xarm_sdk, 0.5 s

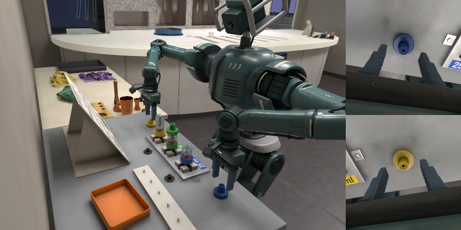R 307 -275 59, 0 -1 -100, 2 -100 1, 59. L 301 267 59, 0 0 -100, 0 -100 0, 59. Base. Camera 741 735 548, -44 -80 -41, -88 47 3
right.set_servo_cartesian([306.8, -275.3, 59.0, 179.7, 0.2, 1.0])
right.set_gripper_position(456)
left.set_servo_cartesian([301.1, 267.3, 58.7, -179.9, 0.1, 0.2])
left.set_gripper_position(456)
base.move(0.0, 0.0, 0.0)

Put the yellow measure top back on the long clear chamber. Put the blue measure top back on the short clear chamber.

right.set_servo_cartesian([306.2, -274.4, 24.5, 179.6, 0.1, 1.0])
left.set_servo_cartesian([301.6, 266.5, 22.9, -179.9, 0.1, 0.2])
base.move(0.1, 0.0, 0.0)
